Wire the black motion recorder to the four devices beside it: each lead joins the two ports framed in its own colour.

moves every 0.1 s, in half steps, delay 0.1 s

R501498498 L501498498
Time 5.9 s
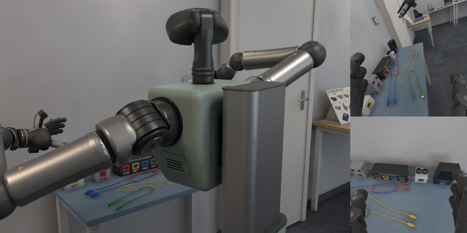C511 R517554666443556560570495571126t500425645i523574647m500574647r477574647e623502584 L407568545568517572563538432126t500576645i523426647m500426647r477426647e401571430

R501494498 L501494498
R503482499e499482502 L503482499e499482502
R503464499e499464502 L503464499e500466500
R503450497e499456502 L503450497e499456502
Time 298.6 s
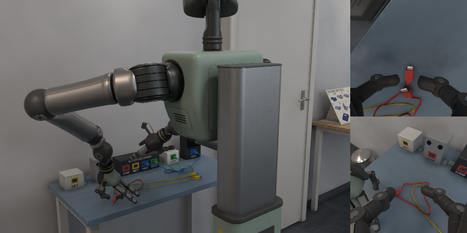C511 R452609624422559519523500597038t500471645i523600631m500527646r477600632e581605598 L431649597508596525402503519024t500522629i523398629m500480631r477399630e393536526

L502506500
L502514502
L502518502498498500500
L502518502
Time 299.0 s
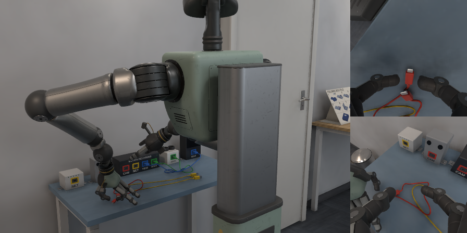C511 R452609624422559519523500597038t500471645i523600631m500527646r477600632e581605598 L431651597508597525402503518024t500522629i523398629m500480631r477399630e394538527

L504512502
L502508500
hold
hold
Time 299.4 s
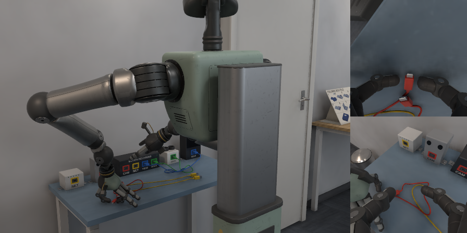C511 R452609624422559519523500597038t500471645i523600631m500527646r477600632e581605598 L431653598508597525402503518023t500521628i523398629m500480631r477399630e394539528

R502500500 Lt500501501
hold
Lt500499501m500502500r500499499
Lt500496501m500505500
hold
Lm500505500
L504500498500500498500t500497501m500505500
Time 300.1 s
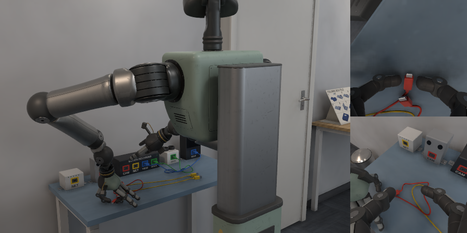C511 R452610624422559519523500597038t500471645i523600631m500527646r477600632e581605598 L431653598508597525402503518016t500518628i523398629m500484630r477399631e394539528

Lm500505500
Lt500497501m500505500
Lt500497500m500502500
Lt500499499i500501501m500505497r500499499
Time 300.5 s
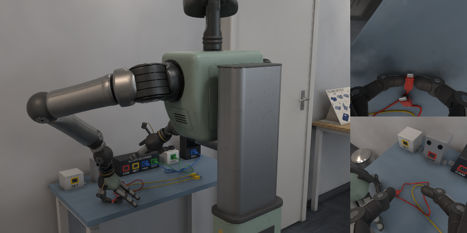C511 R452610624422559519523500597038t500471645i523600631m500527646r477600632e581605598 L431653598508597525402504518010t500516629i523398629m500488631r477399631e394539528

Lt500496497i500506505m500510494r500502502
Lt500493495m500514490r500505504
Li500506505m500513492r500507506
Lt500491496i500506505m500514492r500507506
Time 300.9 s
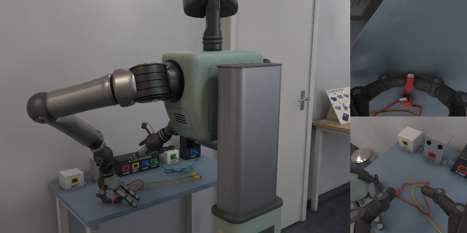C511 R452610624422559519523500597038t500471645i523600631m500527646r477600632e581605598 L431653598509597524402504518007t500515627i523401632m500490630r477403634e394539528

Lt500494498i500506505m500510495r500507505
Li500506505
Lt500493497i500507505m500512493
Lt500492496i500508506m500514492
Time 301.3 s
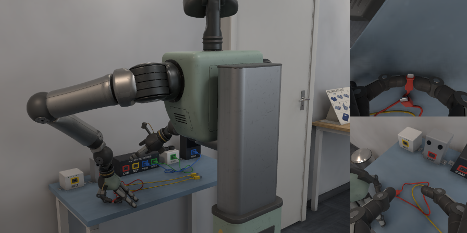C511 R452609624422559519523500597038t500471645i523600631m500527646r477600632e581605598 L431653598509597524402505518007t500515628i523403634m500490630r477413641e394539528

Li500508506
Li500507505m500514491
L500494500i500508506
L500488498
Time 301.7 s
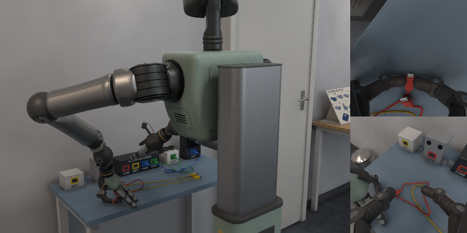C511 R452610624422559519523500597038t500471645i523600631m500527646r477600632e581605598 L431653597510597524402505518007t500515628i523404635m500490630r477414642e394539527

L502478494
L509466489502502502500
L519452481502514502500t500495498m500510494r500498498
L523442482502528502500t500497499m500506497e493466487
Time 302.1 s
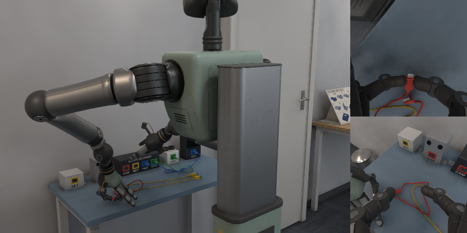C511 R452610624422559519523500597038t500471645i523600631m500527646r477600632e581605598 L432648596509596525402504520007t500515628i523411640m500490630r477414642e393535524

L519438493500544502500e492456499
L511438509500556500500e495458510
L506444523500562500500t500495498m500508495r500495497e498460524
L502454530502562500500t500494497m500509494e503466538
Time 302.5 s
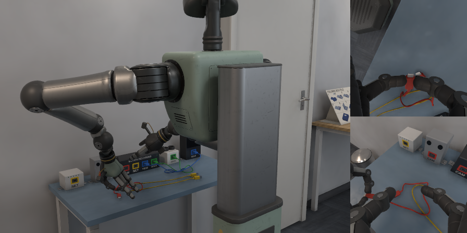C511 R452609624422559519523500597038t500471645i523600631m500527646r477600632e581605598 L436635595517596521415503552008t500516628i523411640m500490631r477417644e392527525

R498500498 L499466536502560502500m500511494
R494500496 L495476538502556502500t500493496m500512492
R488504493 L495482544500556500500t500494497m500511494
R485506491 L493486544500556500500t500493496m500512492
